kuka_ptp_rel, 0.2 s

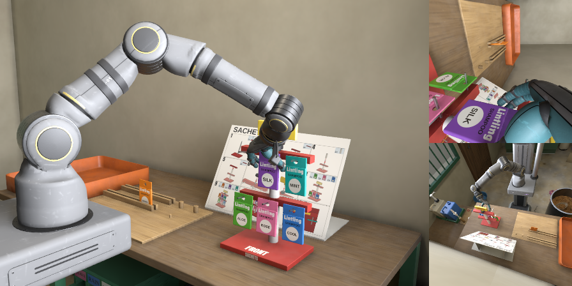R joints 20 42 -32 85 -105 -83 3, 520 -213 228, 66 -2 -75, 3 100 0, 64, tips 13 1 104, 18 78 105, 3 77 105. Torso joints 590. Base. Camera -361 -738 481, 77 61 -19, 62 -78 1

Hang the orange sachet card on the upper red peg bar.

GRIP(63.6)
